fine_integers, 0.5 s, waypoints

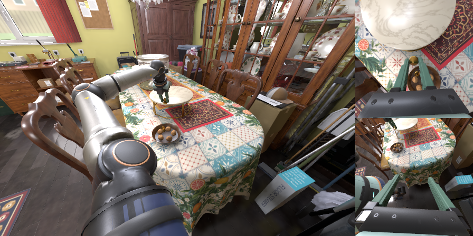R 401 -49 348, 5 77 -64, 95 -24 -21, 80. L 305 690 182, 24 33 -91, 78 -62 -2, 24. Camera 80 78 514, 37 73 -58, 89 -45 0
40141,-4949,34815,-19390,-13616,-7010,8000,30494,68967,18231,-26069,-12563,-5425,2424

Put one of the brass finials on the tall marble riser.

40156,-4943,34806,-19389,-13617,-6999,8000,35085,79999,19221,-24528,-14244,-6073,2154
